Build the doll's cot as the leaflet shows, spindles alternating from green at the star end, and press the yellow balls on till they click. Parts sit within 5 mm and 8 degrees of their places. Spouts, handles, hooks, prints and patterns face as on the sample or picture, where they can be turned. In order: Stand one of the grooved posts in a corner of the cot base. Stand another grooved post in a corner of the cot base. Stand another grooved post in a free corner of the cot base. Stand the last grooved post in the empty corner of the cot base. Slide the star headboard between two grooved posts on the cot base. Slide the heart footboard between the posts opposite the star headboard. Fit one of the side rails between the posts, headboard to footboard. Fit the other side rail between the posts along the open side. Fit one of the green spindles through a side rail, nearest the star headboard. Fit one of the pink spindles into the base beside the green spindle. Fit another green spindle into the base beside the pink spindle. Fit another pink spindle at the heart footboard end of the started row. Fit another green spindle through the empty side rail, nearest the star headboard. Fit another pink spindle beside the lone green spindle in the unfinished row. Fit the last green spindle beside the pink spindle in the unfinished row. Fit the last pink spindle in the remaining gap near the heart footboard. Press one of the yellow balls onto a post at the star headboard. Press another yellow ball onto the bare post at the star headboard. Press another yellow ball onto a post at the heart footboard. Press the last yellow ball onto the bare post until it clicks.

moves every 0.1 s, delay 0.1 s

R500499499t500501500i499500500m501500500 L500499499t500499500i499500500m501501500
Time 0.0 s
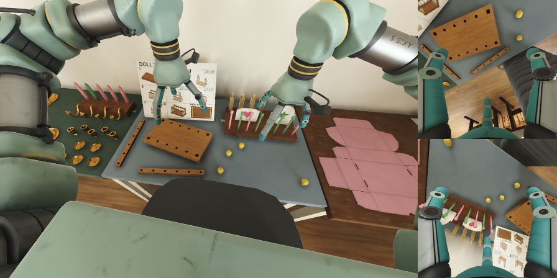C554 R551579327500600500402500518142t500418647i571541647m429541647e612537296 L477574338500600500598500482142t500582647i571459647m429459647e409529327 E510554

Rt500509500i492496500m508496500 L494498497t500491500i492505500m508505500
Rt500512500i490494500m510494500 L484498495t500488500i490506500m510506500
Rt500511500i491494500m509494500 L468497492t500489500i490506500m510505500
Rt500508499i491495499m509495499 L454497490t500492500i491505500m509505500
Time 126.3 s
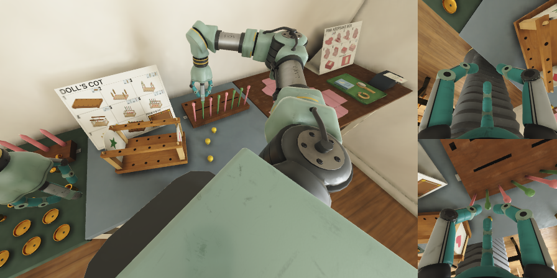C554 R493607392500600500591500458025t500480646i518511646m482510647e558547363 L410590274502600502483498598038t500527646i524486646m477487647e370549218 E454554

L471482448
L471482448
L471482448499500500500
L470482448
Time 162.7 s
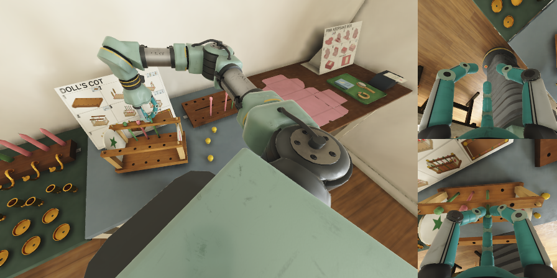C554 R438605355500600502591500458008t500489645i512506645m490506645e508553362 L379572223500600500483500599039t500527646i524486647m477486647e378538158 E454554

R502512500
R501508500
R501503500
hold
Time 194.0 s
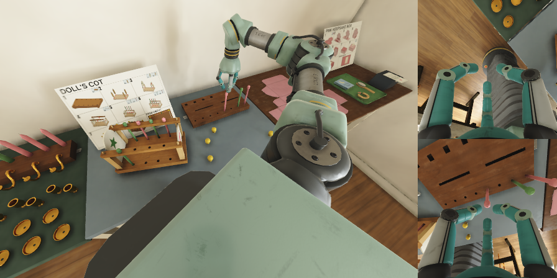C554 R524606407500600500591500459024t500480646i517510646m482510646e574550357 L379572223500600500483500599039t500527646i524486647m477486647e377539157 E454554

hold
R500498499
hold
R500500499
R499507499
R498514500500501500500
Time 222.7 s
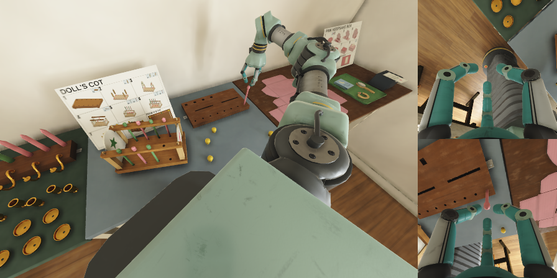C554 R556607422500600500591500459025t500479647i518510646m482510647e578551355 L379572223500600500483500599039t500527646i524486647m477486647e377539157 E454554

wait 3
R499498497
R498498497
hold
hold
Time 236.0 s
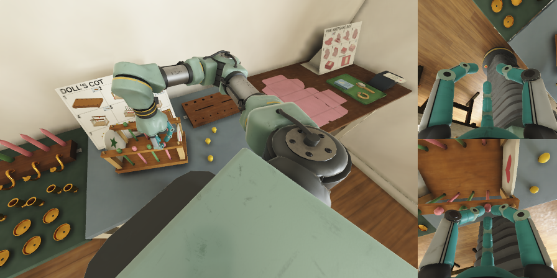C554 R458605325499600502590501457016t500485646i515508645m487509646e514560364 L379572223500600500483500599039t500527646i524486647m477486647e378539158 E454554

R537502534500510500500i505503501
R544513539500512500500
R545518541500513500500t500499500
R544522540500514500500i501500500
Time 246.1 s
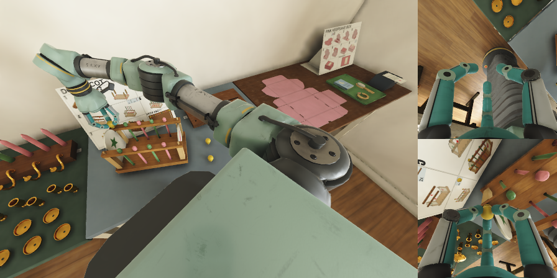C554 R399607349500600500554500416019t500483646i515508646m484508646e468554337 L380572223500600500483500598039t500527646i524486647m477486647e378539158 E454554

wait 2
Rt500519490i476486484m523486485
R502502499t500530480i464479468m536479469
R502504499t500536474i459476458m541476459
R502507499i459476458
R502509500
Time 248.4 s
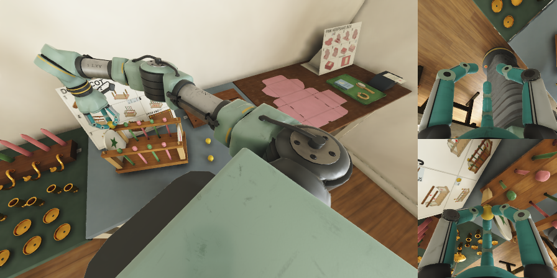C554 R399607349500600500554500416019t500483645i515509645m484508646e469554338 L380572223500600500483500598039t500527646i524486647m477486647e378539158 E454554

Rt500497500i502501500m498501500
Rt500497500i503502500m498502500
Rt500495500i505503500m496503500
Rt500495501
Rt500497501i503502501
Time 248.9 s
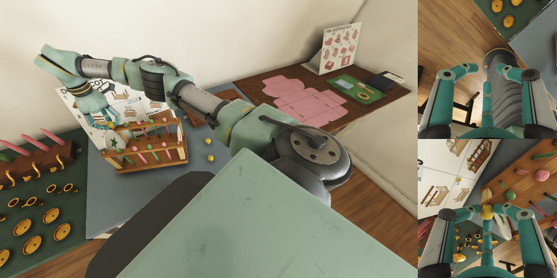C554 R399607349500600500554500416029t500477646i519511646m480511646e469554338 L380572223500600500483500599039t500527646i524486647m477486647e378539158 E454554

Rm499501501
Rm499501501
hold
R502497500t500499500
R502489500
R504479500t500498500i502501500m499501500
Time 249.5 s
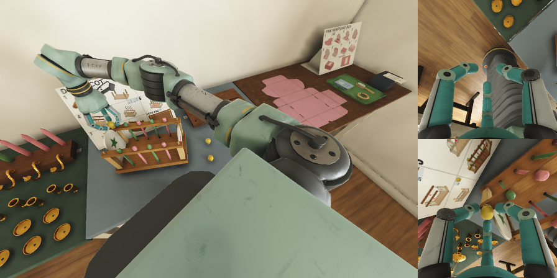C554 R399607349500600500554500416034t500475647i522513647m478513647e469554338 L380572223500600500483500599039t500527646i524486647m477486647e378539158 E454554

R514473502500499500500
R528475505500498500500
R545483509500497500500
R558491512500496500500
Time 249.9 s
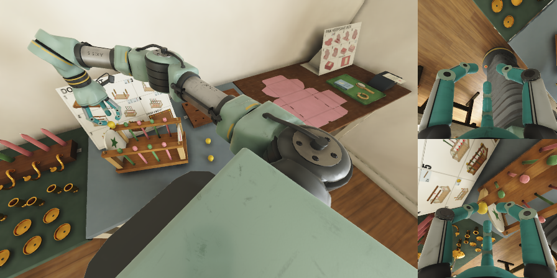C554 R405599350500600500555500417038t500473647i523514647m477513647e473550342 L380573223500600500483500598039t500527646i524486647m477486647e378539158 E454554

R565499514499495499500
R567504513499494499500
R566507512499494499500e558513529 Le499500502
R565508512500494500500e559515524
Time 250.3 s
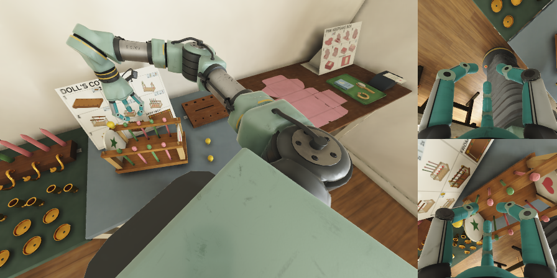C554 R427599354500600500561500420038t500473647i523514647m477513647e494551356 L380572223500600500483500599039t500527646i524486647m477486647e378539157 E454554

R565508511500494500500
R566508510500494500500
R567508508499494499500
R567509506499495499500
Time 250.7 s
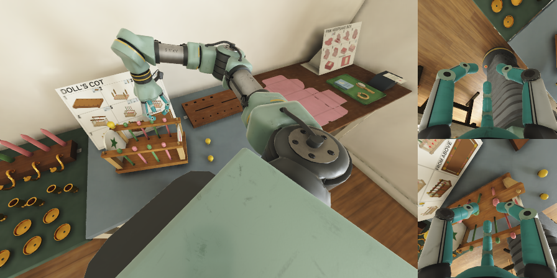C554 R450602358499600501566501425038t500473647i523514647m477513647e517555364 L380573223500600500483500599039t500527646i524486647m477486647e378539157 E454554

R566509503499495499500
R566509499500495500500
R565510494500494500500
R564512490500494500500
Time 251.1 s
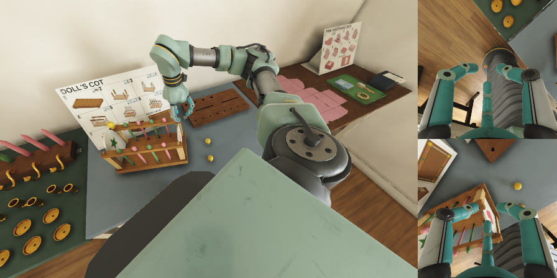C554 R474606359500600500571500430038t500473647i523514647m477513647e540557366 L379573223500600500483500599039t500527646i524486647m477486647e378539157 E454554

R559522488499494499500
R552533489499494499500
R540545491499494499500
R528552494500495500500
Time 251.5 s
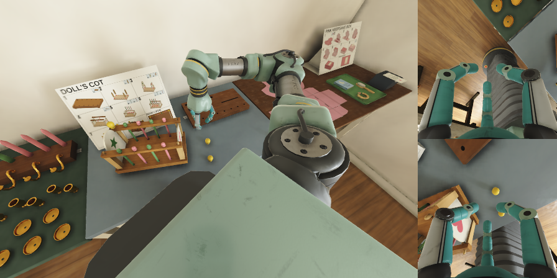C554 R494615355500600500576500435038t500473647i523514647m477513647e562560362 L379572223500600500483500599039t500527646i524486647m477486647e377539158 E454554

R516549496500496500500
R508541497
R503530498
R501522499501499500500
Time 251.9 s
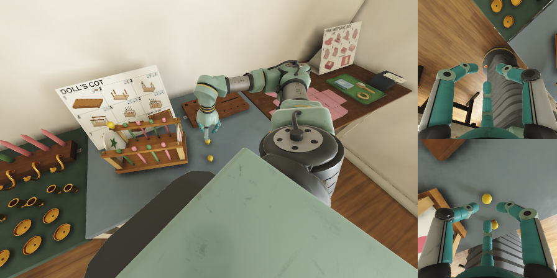C554 R499632354500600499579499439038t500473647i523514647m477513647e569565358 L379573223500600500483500599039t500527646i524486647m477486647e377539158 E454554

R501513499
R501505499
hold
hold
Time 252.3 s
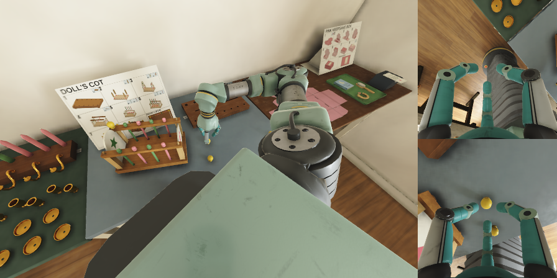C554 R500637354501600500580500440038t500473647i523514647m477513647e569568358 L379573223500600500483500599039t500527646i524486647m477486647e377539158 E454554

R500505501
R499512502
R499518501
R500517500
R501514500500500501500
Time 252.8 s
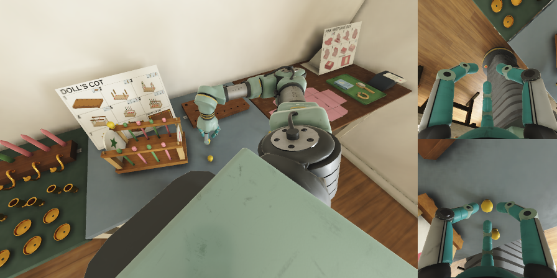C554 R499641355501600500580500440038t500473647i523514647m477513647e568570358 L379573223500600500483500599039t500527646i524486647m477486647e377539158 E454554

R501511499
R501507500
hold
hold
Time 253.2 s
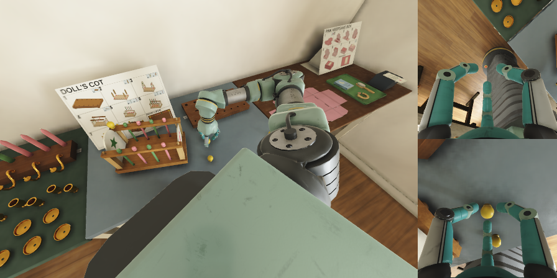C554 R499646354500600500580500440038t500473647i523514647m477513647e568572357 L379573223500600500483500599039t500527646i524486647m477486647e377539158 E454554

R500498499t500504500i496498500m504498500
Rt500505500i496497500m505497500
Rt500505500i496497500
Rt500505500i496497500m505497500
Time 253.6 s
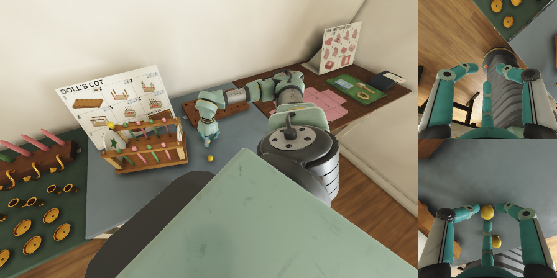C554 R499646355500600500580500440032t500476647i521513647m479512647e568572357 L379573223500600500483500599039t500527646i524486647m477486647e377539158 E454554

Rt500505500i496497500m505497500
Rt500505500i495498500m505497500
Rt500505500i495498500m505497500
Rt500503498i495498497m505497497
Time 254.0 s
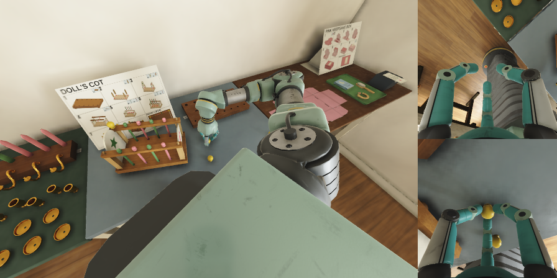C554 R499646355500600500580500440022t500482647i517510647m484509648e568572357 L379573223500600500483500599039t500527646i524486647m477486647e377539158 E454554

Rt500508496i489494494m511493493
Rt500512493i484490490m517490489
R501498499t500513494
R501490499i484491491
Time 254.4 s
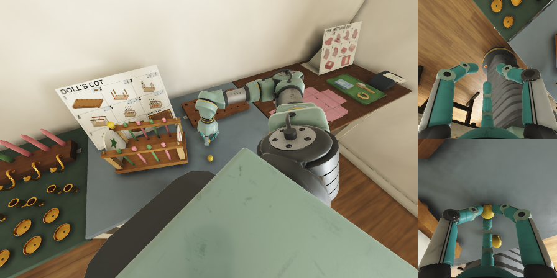C554 R499646355500600500580500440019t500483646i516509646m486509646e568572357 L379573223500600500483500599039t500527646i524486647m477486647e377539158 E454554

R500478499
R498461499
R496448498
R491440496
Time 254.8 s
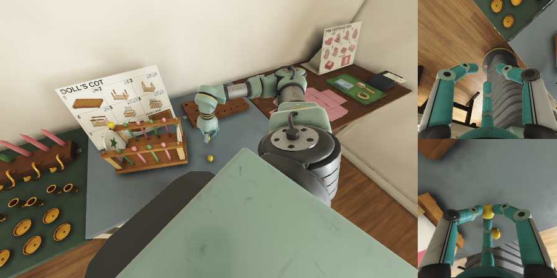C554 R499637354500600500580500440019t500483646i516509646m486509646e569569358 L379573223500600500483500599039t500527646i524486647m477486647e377539158 E454554

R485438493
R475440489
R468445486
R458453483
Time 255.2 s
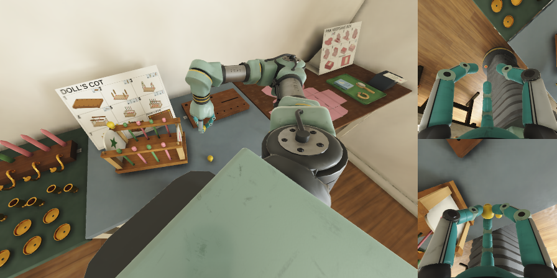C554 R492615352499600500580501440019t500483646i516509646m486509646e564562361 L379573223500600500483500599039t500527646i524486647m477486647e377539158 E454554

R452462480
R446472477
R444481476
R442488475
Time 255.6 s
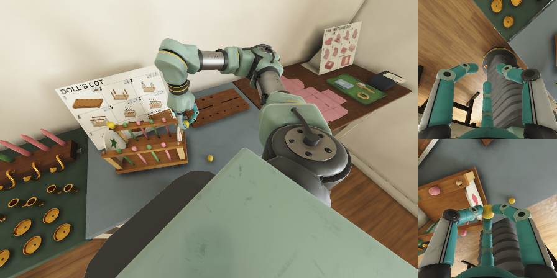C554 R475602345500600500580500440019t500483646i516509646m486509646e544557366 L379573223500600500483500599039t500527646i524486647m477486647e377539158 E454554

R441492475
R440493475
R440494475
R441494475
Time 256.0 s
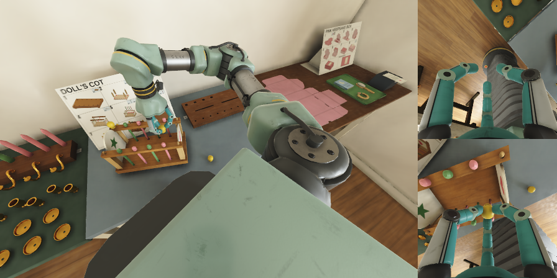C554 R453600336500600500580500440019t500483646i516509646m486509646e519556365 L379573223500600500483500599039t500527646i524486647m477486647e378539158 E454554

R441495475
R441494476
R441494476
R441494475
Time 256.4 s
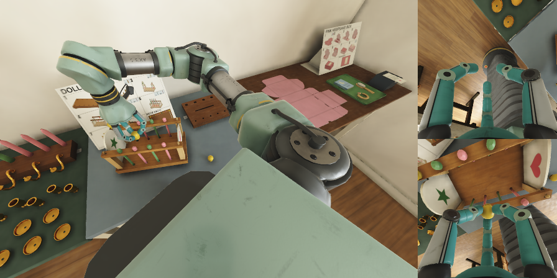C554 R431598327500600500580499440019t500483646i516509646m486509646e496553358 L380573223500600500483500599039t500527646i524486647m477486647e378539158 E454554

R442494476e446495463
R448496478i484492491m515490491
R458497482
R472501488
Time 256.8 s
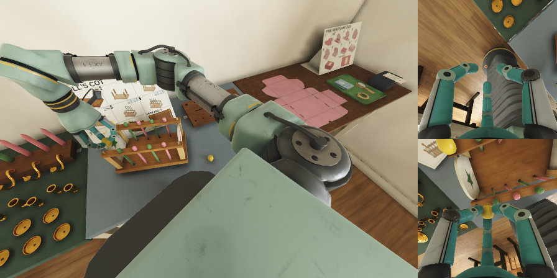C554 R410596319501600500580499440019t500483646i516509646m486508646e477550345 L380572223500600500483500599039t500527646i524486647m477486647e378539158 E454554

R485504494
R495505498
hold
hold
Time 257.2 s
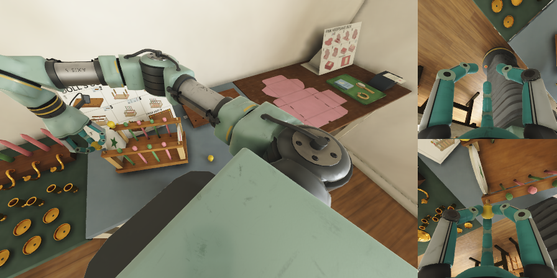C554 R404598317500600500580500440019t500483646i516509646m485508646e470550339 L380572223500600500483500599039t500527646i524486647m477486647e378539158 E454554

hold
hold
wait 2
R503499501
hold
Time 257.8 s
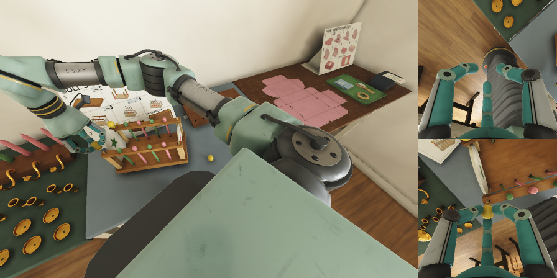C554 R404598317500600500580500440019t500483646i516509646m485508646e470550339 L380572223500600500483500599039t500527646i524486647m477486647e378539158 E454554

hold
hold
hold
R501498499
R501499498
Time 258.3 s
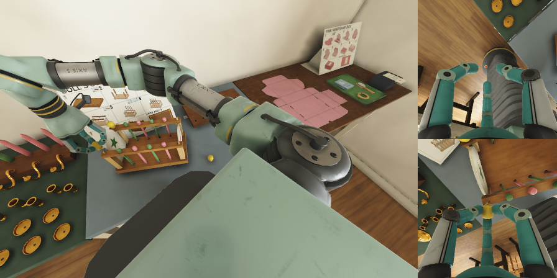C554 R404598317500600500580500440019t500483646i516509646m485508646e471551339 L380572223500600500483500599039t500527646i524486647m477486647e378539158 E454554

R501501498
R501503499
R501505500
R501505500
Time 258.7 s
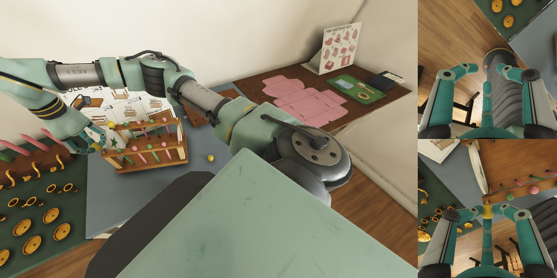C554 R404599317500600500580500440019t500483646i516509646m485508646e470551339 L380572223500600500483500599039t500527646i524486647m477486647e378539158 E454554

R502506500
R502506500
R502506500
R502505500
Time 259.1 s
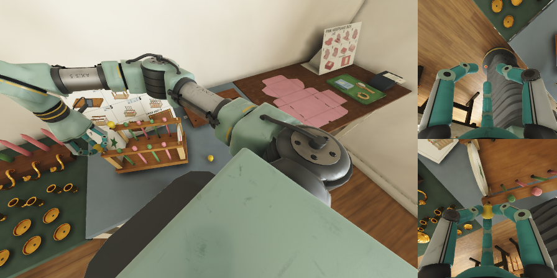C554 R404602317500600500580500440019t500483646i516509646m485508646e470553339 L380572223500600500483500599039t500527646i524486647m477486647e378539158 E454554

R502505500
R502505500
R502506500
R502506499
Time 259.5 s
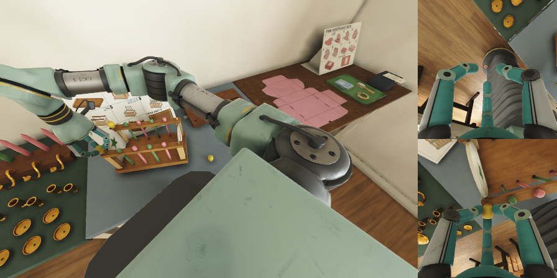C554 R404604317500600500580500440019t500483646i516509646m485508646e470554339 L380572223500600500483500599039t500527646i524486647m477486647e378539158 E454554

R502506499
R502505500
R501505500
R501505500
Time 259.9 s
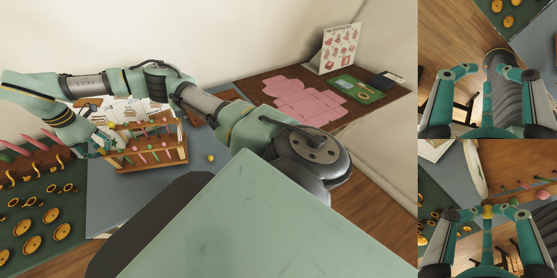C554 R404606317500600500580500440019t500483646i516509646m485508646e471556339 L380572223500600500483500599039t500527646i524486647m477486647e378539158 E454554

hold
R502498500t500512494i485491492m515491492
hold
hold
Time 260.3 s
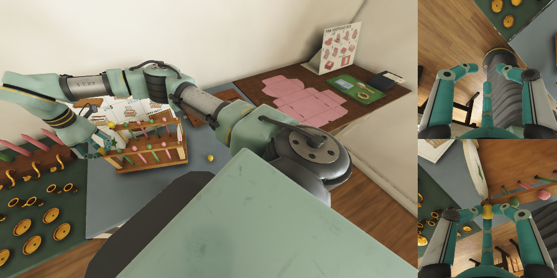C554 R404607317500600500580500440019t500483646i516509646m485508646e470556339 L380572223500600500483500598039t500527646i524486647m477486647e378539158 E454554

hold
R502499500
hold
R502500500t500522487i474485482m526484481
R502503500t500533477i462478466m538478464
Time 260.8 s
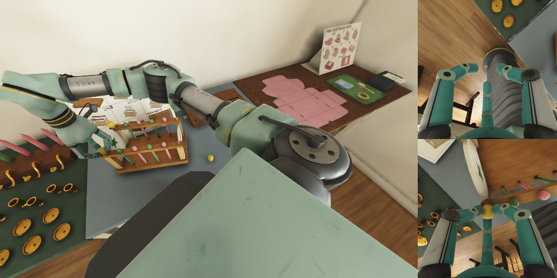C554 R404607317500600500580500440019t500483646i516509646m486508646e471556339 L380572223500600500483500599039t500527646i524486647m477486647e378539158 E454554

R501505500t500535473i459476459m541476458
R501507500
R501509500t500534475
R502511500i459476460m540475459
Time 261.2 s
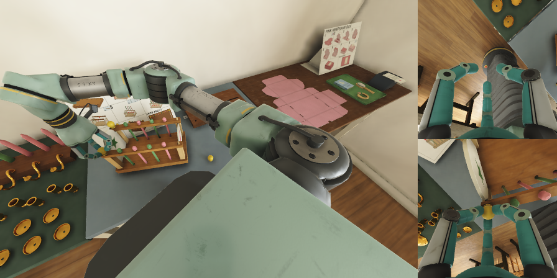C554 R404607317500600500580500440017t500485644i516509645m487509645e470557339 L380572223500600500483500599039t500527646i524486647m477486647e378539158 E454554

R502513500
R502515500
R502517500
R501499501500500500500
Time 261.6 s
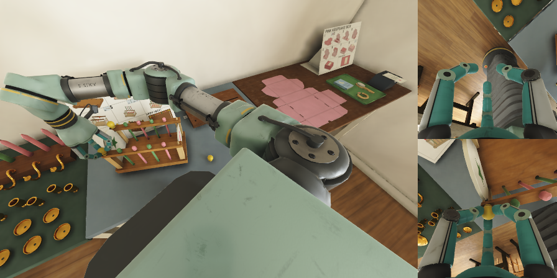C554 R403608317499600500580501440017t500485644i516509645m487509645e470557340 L379572224500600500483500599039t500527646i524486647m477486647e377539159 E454554

R501499501
hold
R502500499500500500500
R503500499
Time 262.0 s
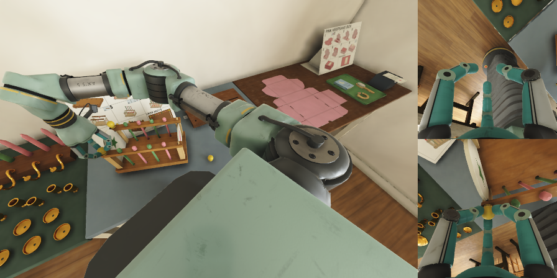C554 R404607317499600500580500440017t500485644i516509645m487509645e471556339 L379572224500600500483500599039t500527646i524486647m477486647e378539158 E454554

hold
hold
R502500500500500500500
R503499499t500528481i464480470m535479469
Rt500512494i484491491m516490491
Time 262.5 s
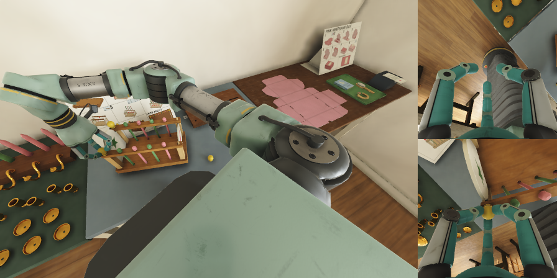C554 R404607317500600500580500440017t500485644i516509645m487509645e470556339 L380572223500600500483500599039t500527646i524486647m477486647e378539158 E454554

Rt500499500i500500501m500500501
Rt500498500i501501500m499501500
R502499500t500498500i502501500m498501500
Rt500497499i502502499m497502499
Ri502502500
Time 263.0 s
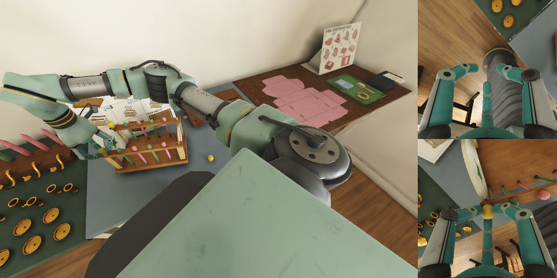C554 R404607316500600500580500439022t500481645i518510646m485510646e471556339 L380572223500600500483500599039t500527646i524486647m477486647e378539158 E454554

hold
Rt500498501m496502500
Rt500497502i502501501m496501501
Rt500497502
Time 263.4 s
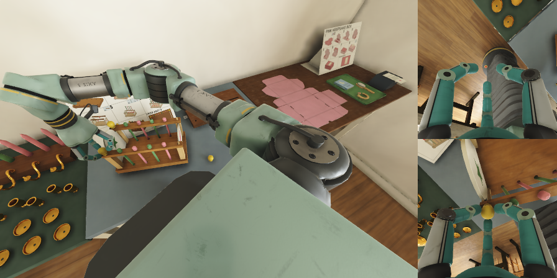C554 R404607316500600500580500440028t500479644i520511646m482512645e471556339 L380572223500600500483500599039t500527646i524486647m477486647e378539158 E454554

R502492500t500498501
R502484500t500498500i501501500
R501471500t500499500
R501462499t500498500i502501500m498501500
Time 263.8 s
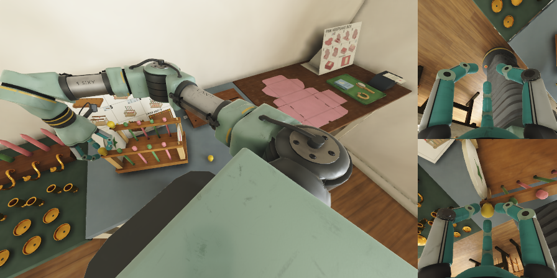C554 R404605316500600500580500440033t500476646i521512646m479512646e471555340 L380572223500600500483500599039t500527646i524486647m477486647e378539158 E454554

R501457499
R502457499
R502465500t500499500
R502474500
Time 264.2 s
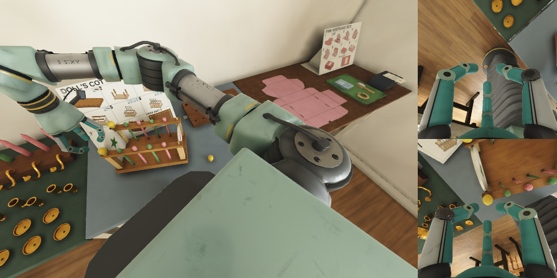C554 R404591316500600500580500440037t500474646i523513646m477513646e470545339 L380572223500600500483500599039t500527646i524486647m477486647e378539158 E454554

R502486500
hold
hold
hold
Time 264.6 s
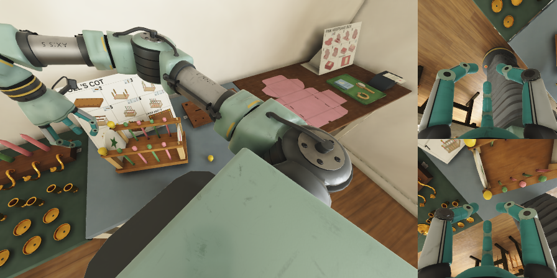C554 R404585316500600500580500440037t500473646i523513647m477513646e470540338 L380572223500600500483500599039t500527646i524486647m477486647e378539158 E454554

B499502497
B495509485
B489519467
B484529450
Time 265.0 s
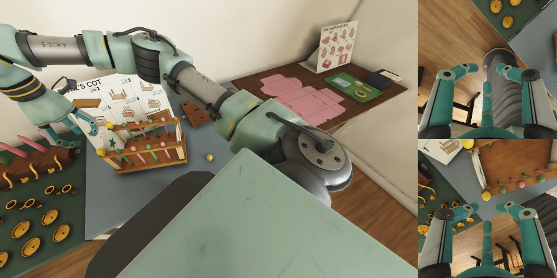C555 R404585316500600500580500440037t500473646i523513647m477513646e469540337 L380572223500600500483500599039t500527646i524486647m477486647e379539156 E454554

B481536438
B479541432
B479541430
B480538435
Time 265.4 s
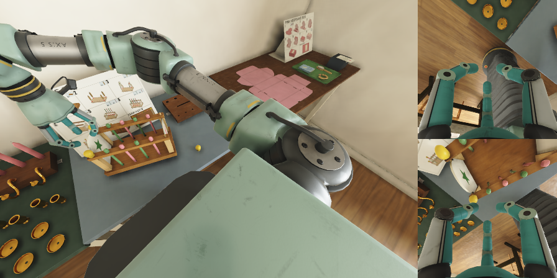C554 R404585316500600500580500440037t500473646i523513647m477513646e468540340 L380572223500600500483500598039t500527646i524486647m477486647e380539157 E454554

B484531446
B488522462
B494511480
hold
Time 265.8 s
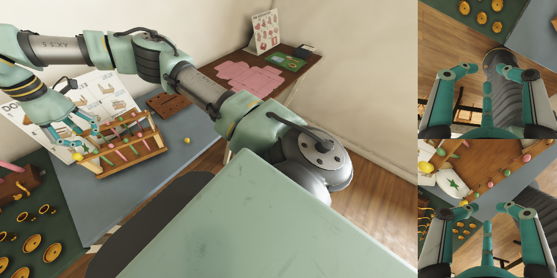C554 R404585317500600500580500440037t500473646i523513647m477513646e470540340 L380573224500600500483500598039t500527646i524486647m477486647e379539160 E454554

hold
hold
hold
hold
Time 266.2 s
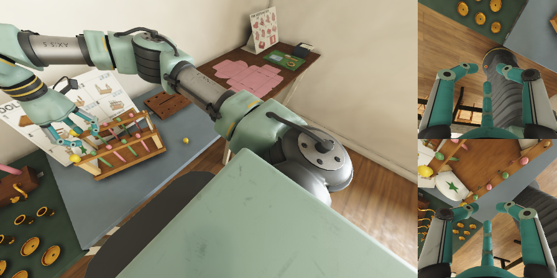C554 R404585316500600500580500440037t500473646i523513647m477513646e470540338 L380572223500600500483500599039t500527646i524486647m477486647e378538158 E454554

hold
hold
hold
R510502505
